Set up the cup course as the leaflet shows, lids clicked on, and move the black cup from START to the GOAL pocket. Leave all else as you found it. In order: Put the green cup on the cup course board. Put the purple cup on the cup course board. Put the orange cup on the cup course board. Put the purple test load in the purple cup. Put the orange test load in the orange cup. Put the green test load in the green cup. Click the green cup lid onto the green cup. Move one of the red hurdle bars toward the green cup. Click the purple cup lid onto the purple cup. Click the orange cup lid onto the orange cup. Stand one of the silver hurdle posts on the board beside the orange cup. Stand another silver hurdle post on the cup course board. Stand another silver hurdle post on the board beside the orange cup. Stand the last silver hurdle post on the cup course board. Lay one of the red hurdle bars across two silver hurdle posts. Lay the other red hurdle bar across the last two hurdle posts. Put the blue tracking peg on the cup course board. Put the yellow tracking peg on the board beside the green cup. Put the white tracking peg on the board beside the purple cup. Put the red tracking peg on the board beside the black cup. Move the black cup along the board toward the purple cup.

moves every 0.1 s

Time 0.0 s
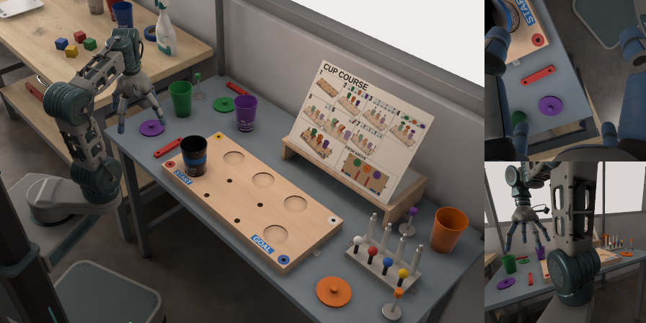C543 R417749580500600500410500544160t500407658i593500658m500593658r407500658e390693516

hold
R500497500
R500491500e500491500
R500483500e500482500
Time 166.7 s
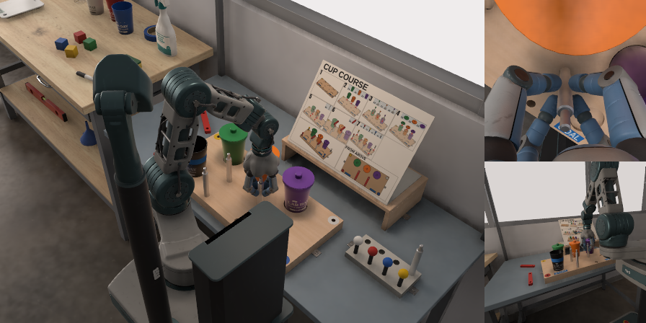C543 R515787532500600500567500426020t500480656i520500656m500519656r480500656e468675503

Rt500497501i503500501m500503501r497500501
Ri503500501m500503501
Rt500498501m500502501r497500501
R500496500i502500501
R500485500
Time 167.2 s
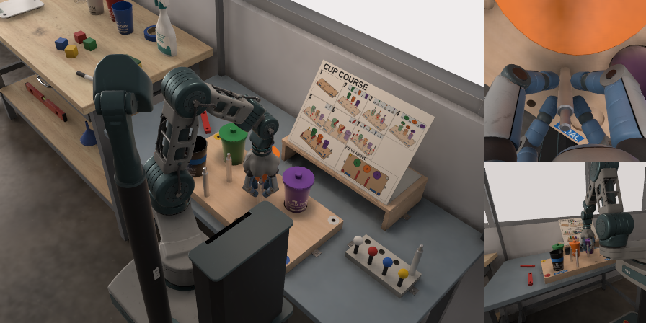C543 R515786532500600500567500426027t500477657i523500657m500523657r477500657e467675503

R500471500t500498500i503500500m500502500r498500500
R501457499500501500500i502500500m500502500
R504451498r498500500
R511453494
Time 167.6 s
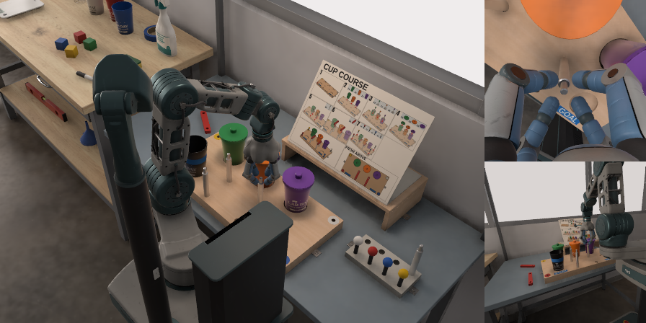C543 R516770531501600500567500425031t500475657i525500657m500525657r475500657e460673498

R520460489500502501500
R532471482500504501500
R541482477499505501500
R546492474499505500500
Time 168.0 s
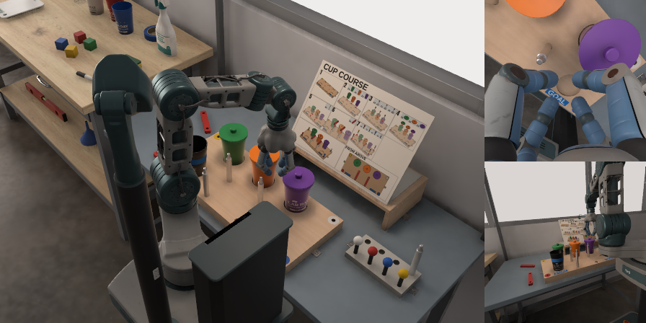C543 R528757524500600500563500422031t500475657i525500657m500525657r474500657e463673497

R549500473500505500500
R549504472500505500500
R549506472500505500500
R548507472500505499500
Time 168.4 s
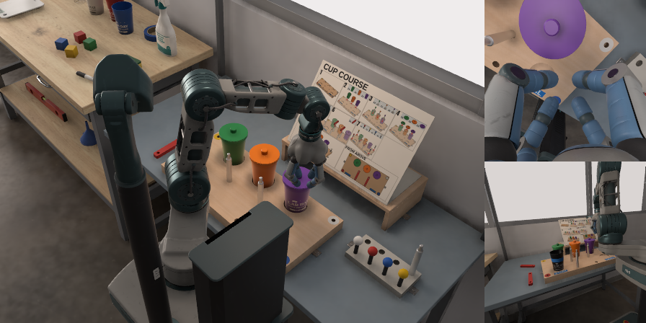C543 R548758512499600500557501418031t500475657i525500657m500525657r474500657e480674498

R548507472500505499500
R549506472500505499500
R549506472500505500500
R548507473500505500500
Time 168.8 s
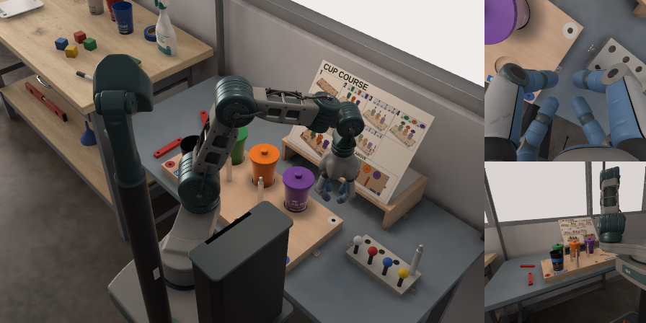C543 R569760500499600500551501414031t500475657i525500657m500525657r474500657e499678496

R548507473500505499500
R548507472500505499500
R548506472500505499500
R548506472500505499500
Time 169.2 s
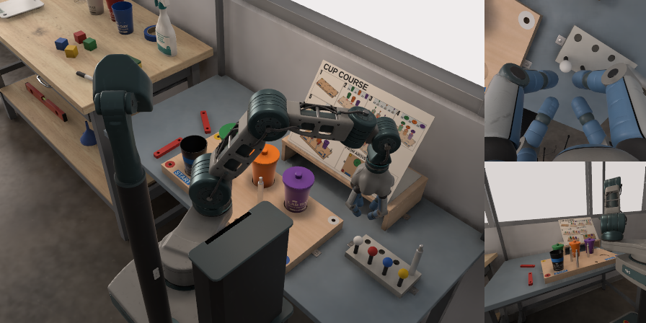C543 R589763488499600500545500410031t500475657i525500657m500525657r474500657e519684490

R548507472500505499500
R548507472500505499500
R548508473500505499500
R547508474500505499500
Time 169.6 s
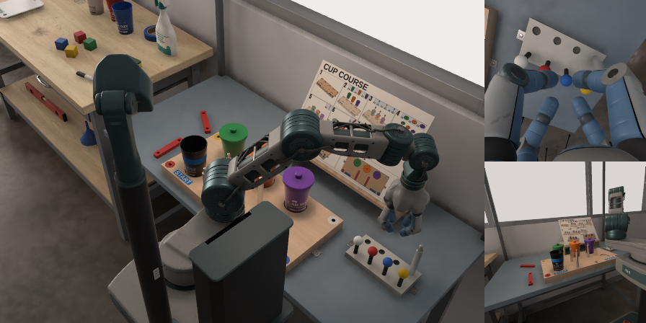C543 R609766476499600500538500407031t500475657i525500657m500525657r474500657e538693482

R541509477500504499500
R529509483500503499500
R517507490
R507503497
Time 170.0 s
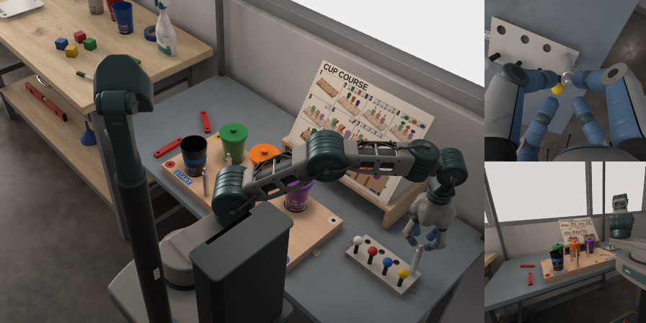C543 R622770468499600500533500406031t500475657i525500657m500525657r474500657e551702475

hold
hold
hold
hold
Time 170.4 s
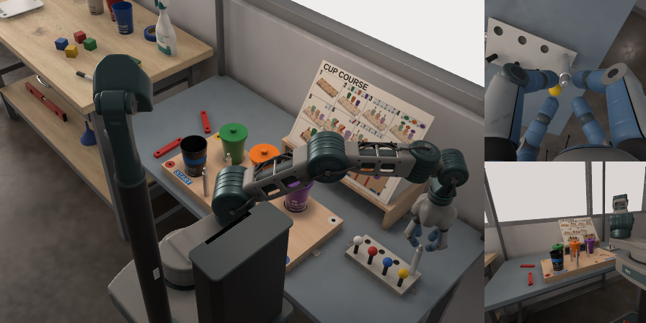C543 R623770468500600500534500406031t500475657i525500657m500525657r474500657e551702475

R500509500t500501500i499500500m500499500r501500500
R500519500t500505498i493500497m500493497r507500497
R500527500t500502499i497500499m500497499r502500499
R500529500t500505498i492500497m500492497r508500497
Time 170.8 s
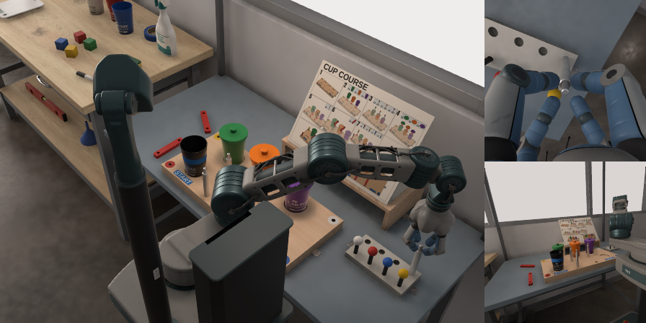C543 R623777468500600500534500406024t500478656i521500656m500521656r478500656e552704476

R500527500t500500501i501500500m500500501r500500501
R500523501t500503499i496500498m500495498r505500498
R500517500t500502501i495500502m500500502r505500502
R500513500t500503501m500499502
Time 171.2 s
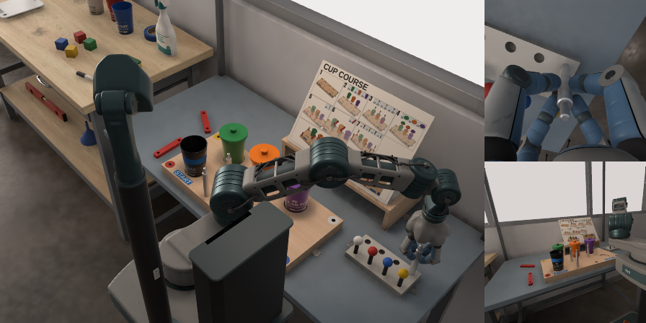C543 R623787468500600500534500406019t500480656i518500655m500518655r482500655e553707476

Ri501500502r500500502
R500502500t500503501i505500501m500497501r495500501
Rt500501499i498500499m500499499r502500499
Rt500506497i489500495m500491495r511500495
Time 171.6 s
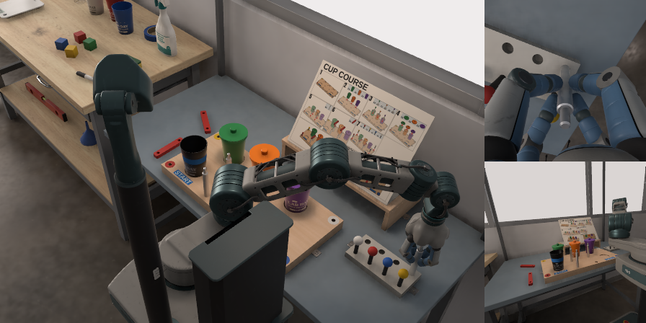C543 R623789468500600500534500406016t500482658i519500657m500518658r480500657e553708476

Rt500510494i480500491m500484491r520500491
Rt500512493i479500489m500480489r521500489
Rm500482490
hold
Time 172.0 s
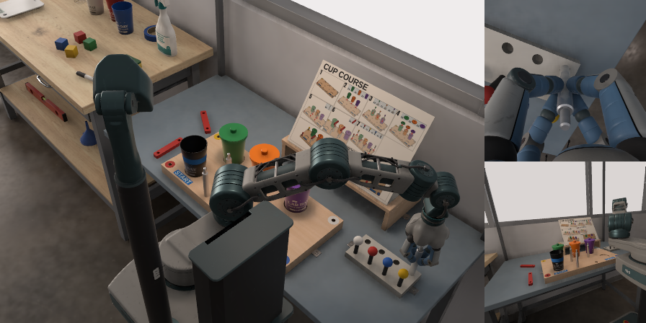C543 R623789468500600500534500406012t500484656i515500656m500516656r484500657e553708476

Rt500511495
hold
hold
R500488500
R499474500
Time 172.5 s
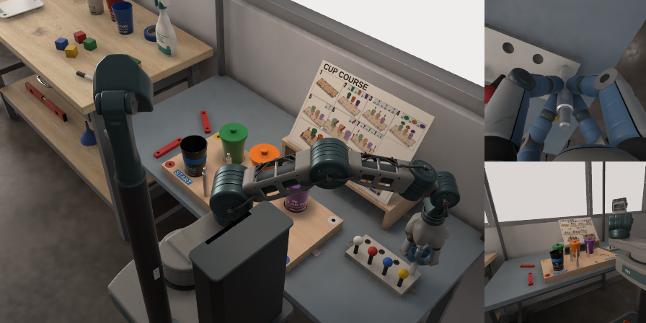C543 R623787468500600500534500406012t500484656i515500656m500516656r484500657e553707476

R495460502
R489453504
R478454508
R466461511
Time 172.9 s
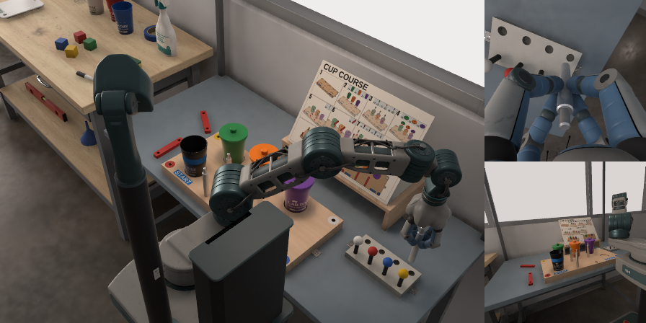C543 R619769470500600500534500406012t500484656i515500656m500516656r484500657e547699478

R456472516
R450482518
R447492519
R446498518
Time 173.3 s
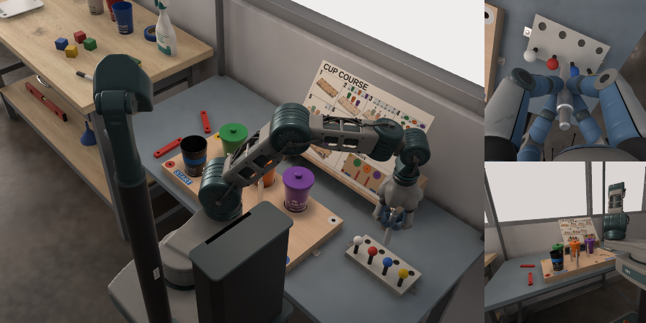C543 R599761478501600500534500406012t500484656i515500656m500516656r484500657e527687485

R445502518
R445505519t500510495i480500489m500483491r521500489
R446508519
R447509519
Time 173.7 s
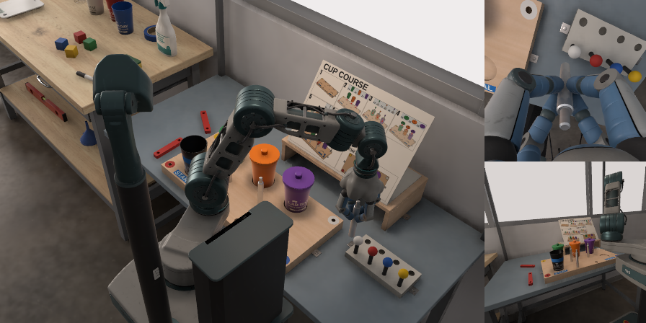C543 R576763486501600500534500406012t500484656i515500656m500516656r484500657e506679491

R447509518
R446509518
R446509519
R447509519
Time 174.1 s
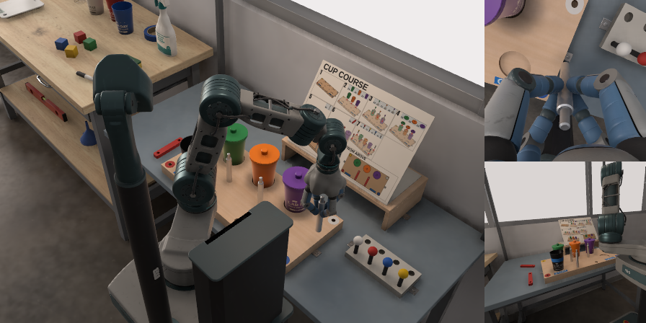C543 R554767494501600500534500406012t500484656i515500656m500516656r484500657e486675495

R448509519
R448509518
R447509518
R447509518i479500488r521500487
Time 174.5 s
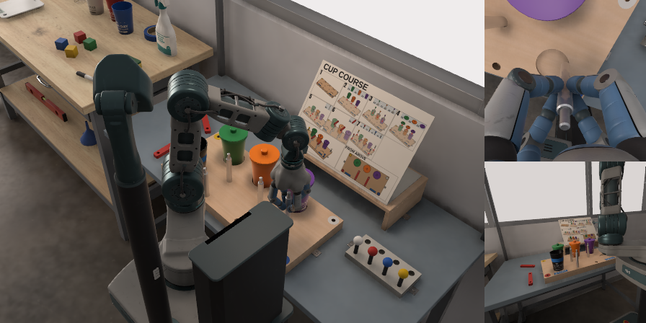C543 R531771502501600500533500406012t500484656i515500656m500516656r484500657e467673496

R447509519
R448509519
R448509518
R451508517
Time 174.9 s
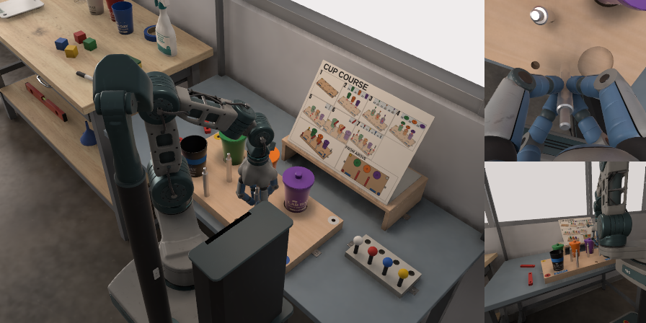C543 R509775510500600500533499406012t500484656i515500656m500516656r484500657e450672493

R461506513
R474504509
R487502505
hold
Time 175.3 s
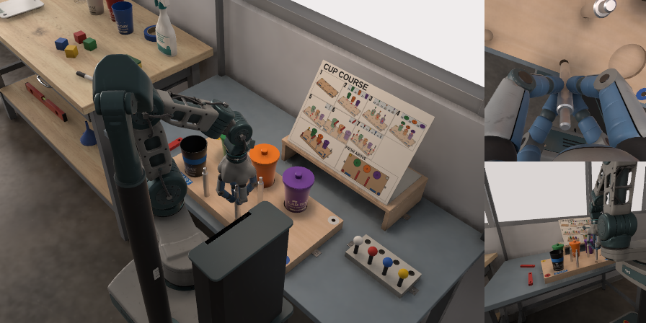C543 R497777514500600499533499406012t500484656i515500656m500516656r484500657e442673489

hold
hold
hold
hold
R500502500
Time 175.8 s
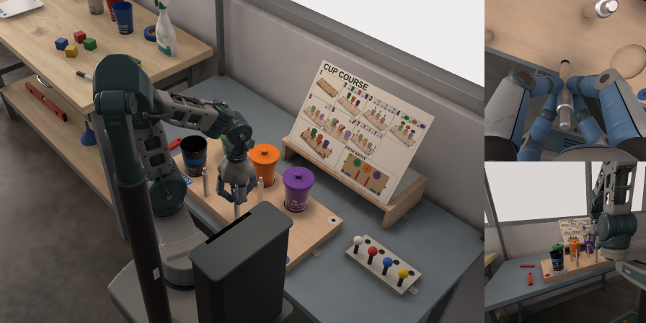C543 R497777515500600500534500406012t500484656i515500656m500516656r484500657e442673489

R500504500
R500506500
R500506500t500509496m500484492r522500487
R500505500
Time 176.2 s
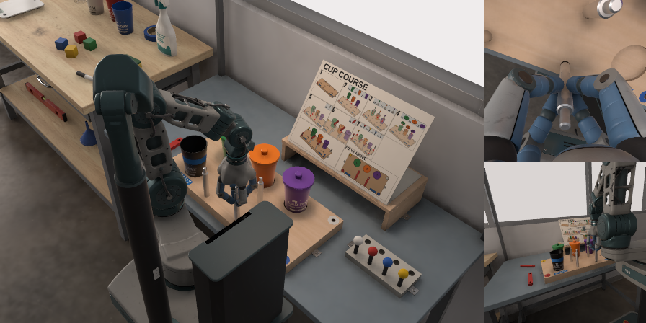C543 R497779515500600500534500406012t500484656i515500656m500516656r484500657e443673490

R500505500
R500506500
R500506500
R500505500
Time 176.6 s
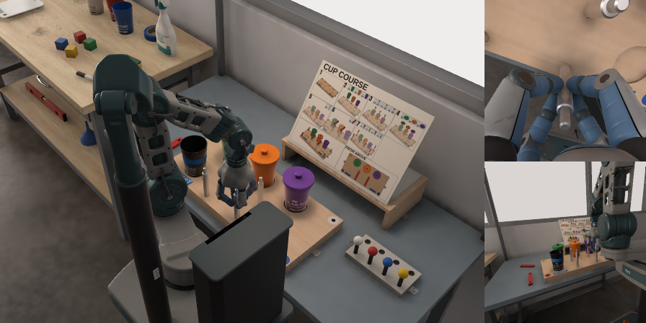C543 R497782515500600500534500406012t500484656i515500656m500516656r484500657e445672491

R500505500
R500505500
R500506500
R500506500
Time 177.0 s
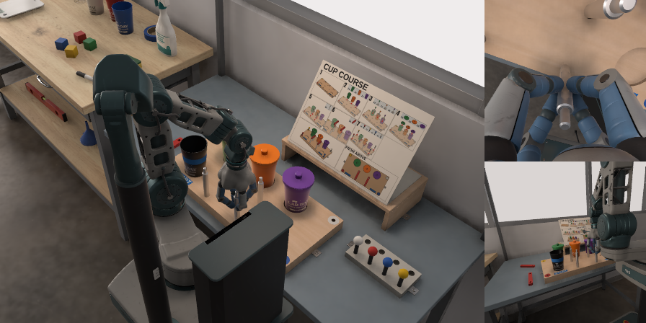C543 R497784515500600500534500406012t500484656i515500656m500516656r484500657e447672492

R500505500
R500505500
hold
R500501500i478500487
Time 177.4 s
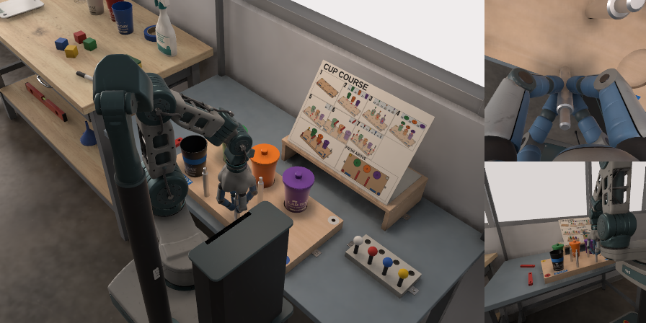C543 R497786515500600500534500406012t500484656i515500656m500516656r484500657e449672492

R500500500
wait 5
Rt500505498i486500493m500491496r514500493
Rt500501500i498500499m500498499r502500499
Rt500498500i502500500m500502500r498500500
Rt500496500i504500500m500504500r496500500
Rt500496500i504500500m500504500r496500500
Rt500497500
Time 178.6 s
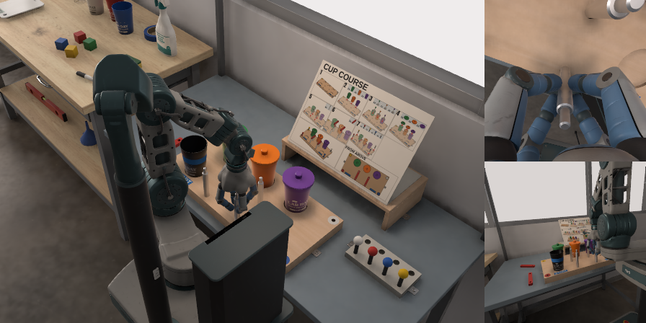C543 R497786515500600500534500406020t500480657i519500657m500519657r481500657e449672492

Rt500498500i503500500m500503500r497500500
Rt500498500i503500500m500503500r497500500
hold
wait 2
R500488500t500499500
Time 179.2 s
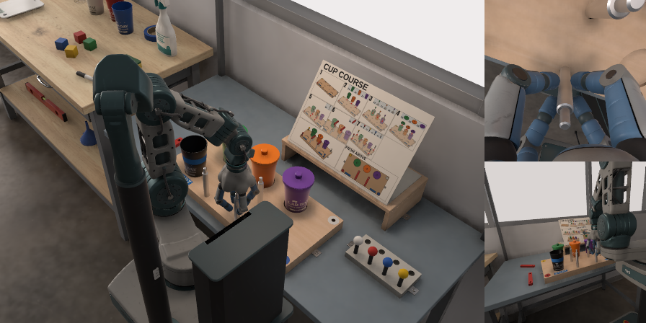C543 R497786515500600500534500406027t500477657i523500657m500523657r477500657e449672492

R500474500t500493500i507500500m500507500r493500500
R499460500t500485500i515500500m500514500r486500500
R498451502500498500500
R495452508500493500500
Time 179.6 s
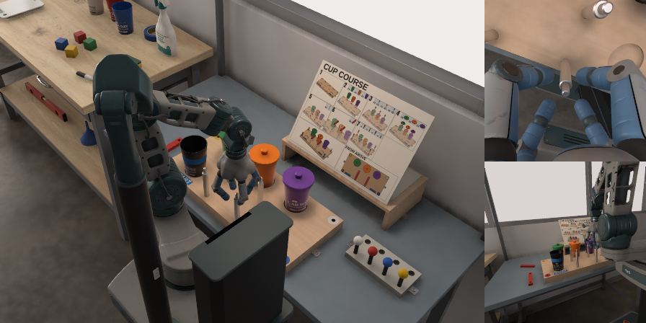C543 R497771515501600500535500406049t500465657i534500657m500533657r466500657e438673487

R490459514500488501500
R487471519499484501500
R485481522499481501500
R484490523500481501500
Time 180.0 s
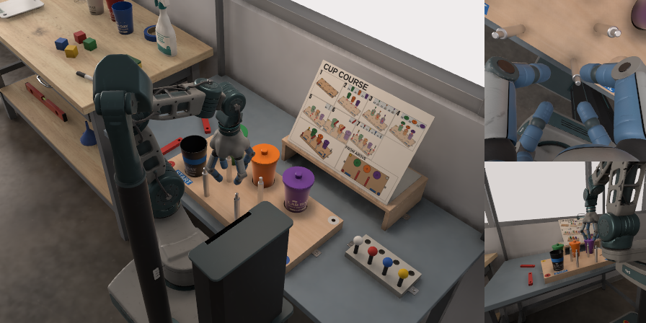C543 R492757522500600500554499416055t500462657i538500657m500537657r463500657e434674483

R484495523500481500500
R484498523500481500500e503496502
R484500523500481500500
R484502522501481500500
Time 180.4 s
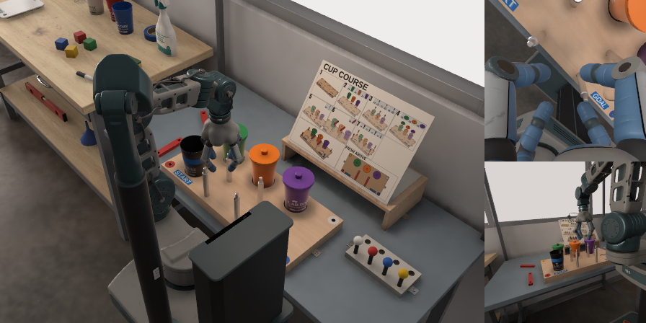C543 R485756532500600499575499434056t500462657i538500657m500537657r463500657e435673483

R486503523501481500500
R485504522500481501500
R484503522500481501500
R484504522501481500500
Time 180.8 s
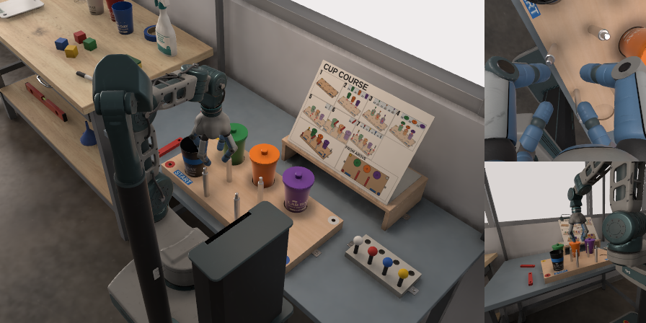C543 R478758542500600499591500458056t500462657i538500657m500537657r463500657e438672486

R485504523501481500500
R484504522501481500500
R484504522500481500500
R484504522500481500500
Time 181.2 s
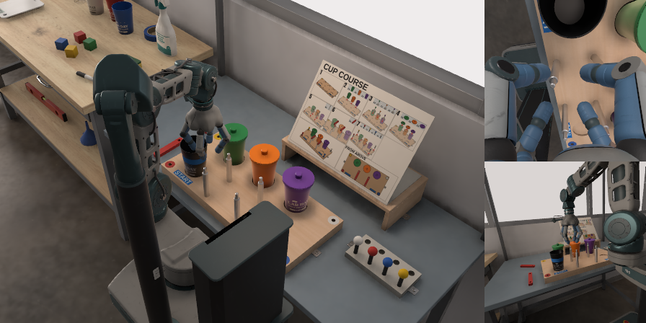C543 R472759551501600499599499485056t500462657i538500657m500537657r463500657e439673491

R485504523500481501500
R485504523501481501500
R485504522501481500500
R484503522501481500500
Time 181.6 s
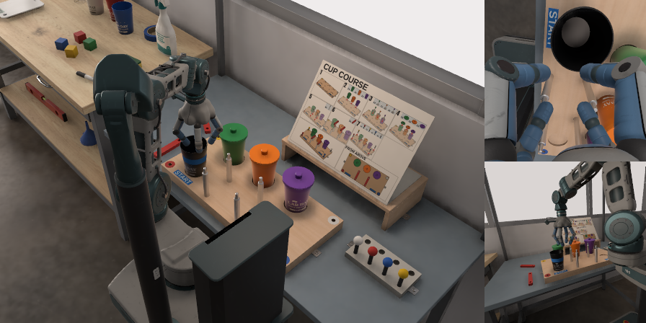C543 R465761561500600500599500513056t500462657i538500657m500537657r463500657e441674497

R484504522500481500500
R485504523500481500500
R485504523501481501500
R485504522501481501500
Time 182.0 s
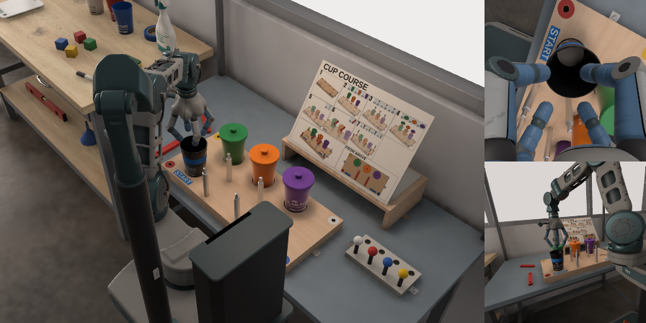C543 R459763571500600499591500541056t500462657i538500657m500537657r463500657e442675504

R485504522500481500500
R484504523500481500500
R484504523501481500500
R485503522501481500500
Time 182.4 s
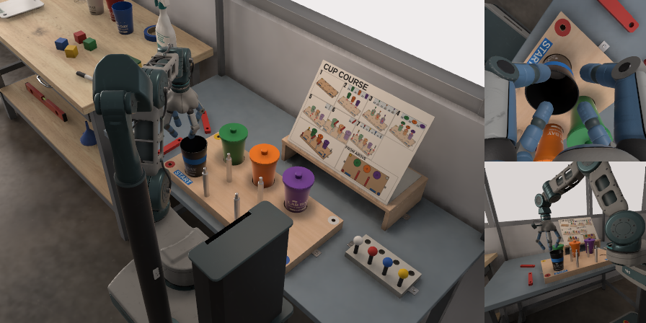C543 R452764580500600499576500565056t500462657i538500657m500537657r463500657e442678513

R485503522501481501500
R484504522500481501500
R484505522500482500500
R484506522501482500500
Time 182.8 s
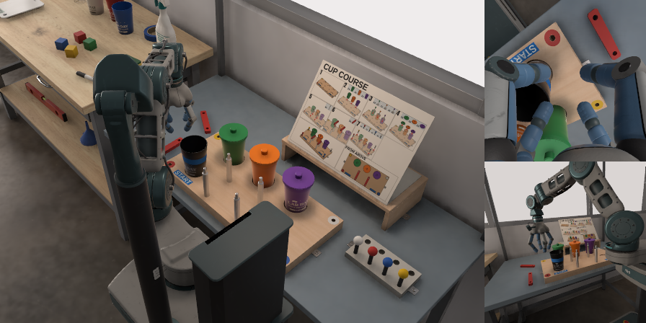C543 R446766590500600499556501583056t500462657i538500657m500537657r463500657e441682521

R484506522501481500500
R485508522500481500500
R485511523500481500500
R485515523501481501500
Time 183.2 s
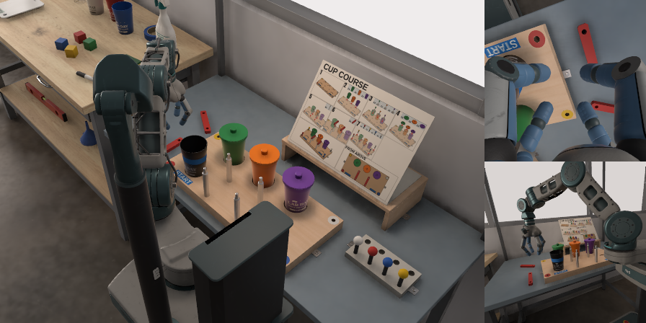C543 R439770600501600499530501595056t500462657i538500657m500537657r463500657e440687530

R485519522501481501500
R485528521501482500500
R486538520501484500500
R491547513500489500500
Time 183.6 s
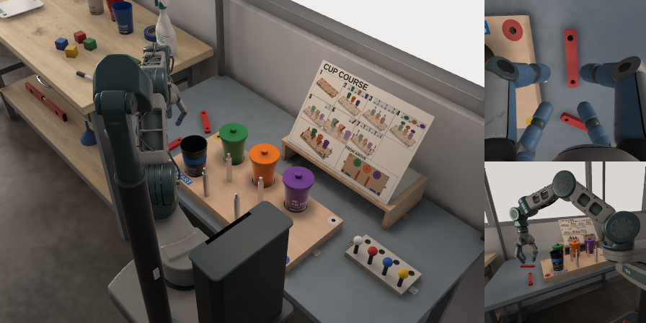C543 R433781609500600499504501600056t500462657i538500657m500537657r463500657e439696540

R496550506501495500500
R499541502501498501500
R500528500
R501514500
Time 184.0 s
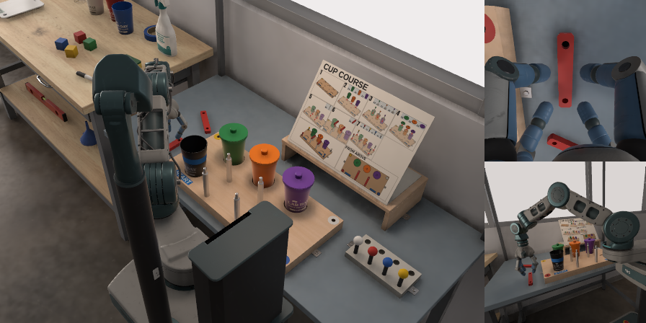C543 R432798610500600499498501600056t500462657i538500657m500537657r463500657e438703545

hold
hold
hold
hold
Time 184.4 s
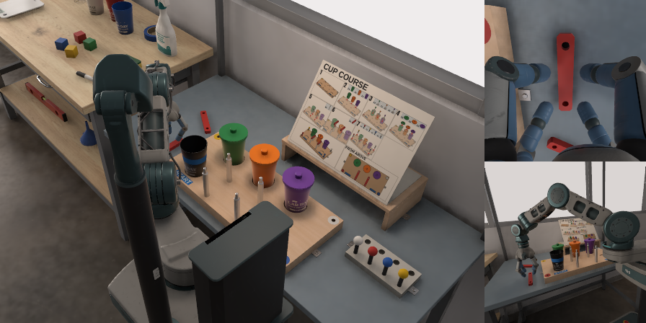C543 R432800610500600500499500600056t500462657i538500657m500537657r463500657e438703546

R500509500t500501500i498500500m500498500r503500500
R500517500t500505499i491500498m500491498r510500498
R500520500t500502500i497500500m500497500r504500499
R500519500t500506498i491500497m500491497r509500497
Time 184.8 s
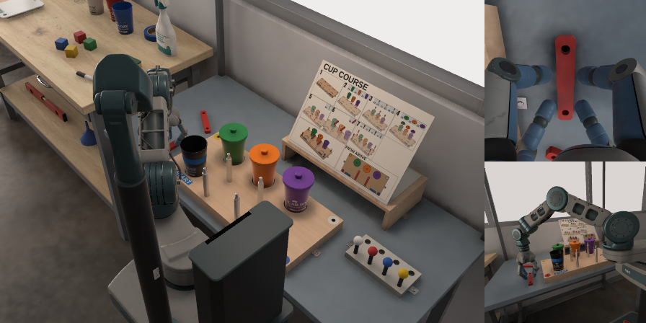C543 R432806610500600500499500600048t500465657i533500656m500532656r469500656e438706547

R500515500t500508501i498500501m500498501r502500501
R500511500
R500506500t500501501i500500502m500500502r500500502
Ri498500501m500503501r497500501
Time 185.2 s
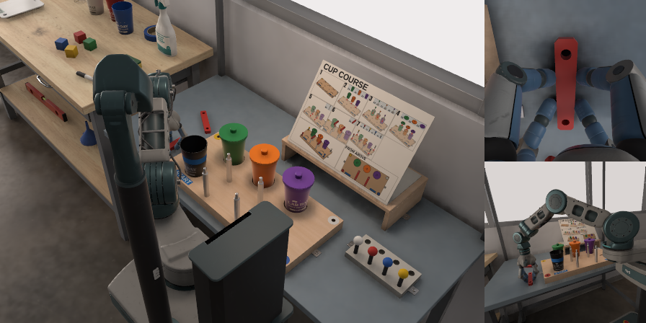C543 R432810610500600500499500600040t500471657i530500657m500530657r471500657e438709549

Ri496500500
Rt500502499i498500499m500497499r503500499
Rt500508498i490500496m500488496r512500496
R500494500t500513495i483500492m500480492r520500492
R500482500t500513495i480500491m500480491r520500491
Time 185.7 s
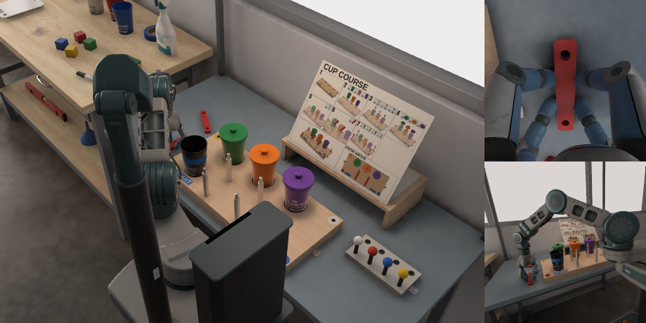C543 R432810610500600500499500600035t500473656i527500656m500528656r473500656e438708548

R501466499
R502453497i482500492m500482492r518500492
R505446494
R508445489
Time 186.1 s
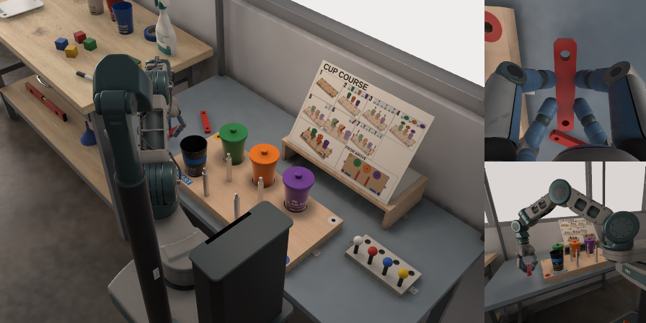C543 R433792609500600500499500600034t500474656i527500656m500527656r474500656e439699542

R514448483499501500500
R520453476
R527461469499501499500
R531470463
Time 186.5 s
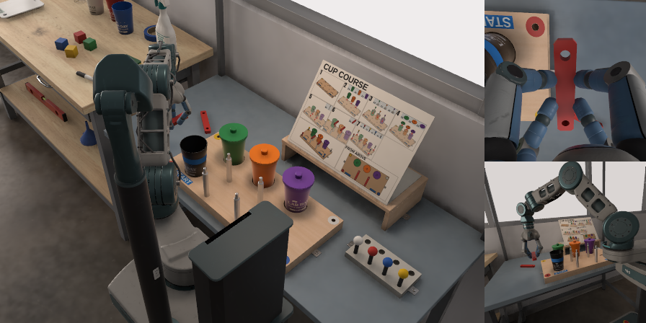C543 R441772600500600500500500600034t500474656i527500656m500527656r474500656e442686530

R534479459499501500500
R536487457
R537493456499501500500
R538497455499502499500
